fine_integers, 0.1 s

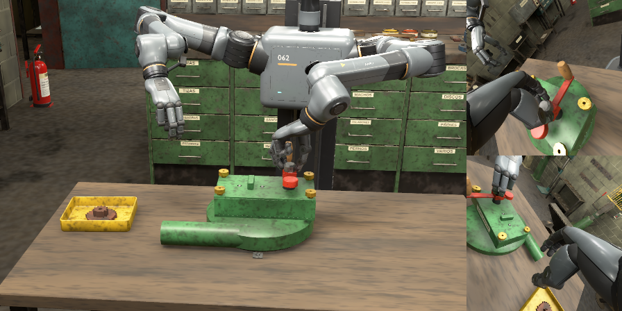R 556 -304 245, 1 -1 -100, 82 57 0, 51, tips 17 13 123, 27 80 125, 6 80 125, -13 40 67. L 567 10 181, 1 0 -100, 35 94 1, 23, tips 18 -27 123, 25 -67 125, 6 -67 124, -14 -42 56. Base. Camera 1935 141 763, -91 -18 -38, -20 98 0
55622,-30379,24475,14501,27776,-25,5063,1705,1291,12345,2658,8019,12482,560,7990,12493,-1313,4049,6650,56700,1025,18112,5554,30836,64,2308,1806,-2726,12331,2531,-6668,12463,560,-6700,12442,-1351,-4231,5638,0,0,0

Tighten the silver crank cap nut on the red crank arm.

55710,-30420,24375,14507,27798,-30,5092,1708,1304,12347,2670,8090,12476,560,7975,12492,-1315,4050,6660,57126,992,18197,12596,28683,33,849,1783,-4595,11748,2426,-5622,12172,560,-5691,12129,-1338,-4235,5629,-3,0,-3
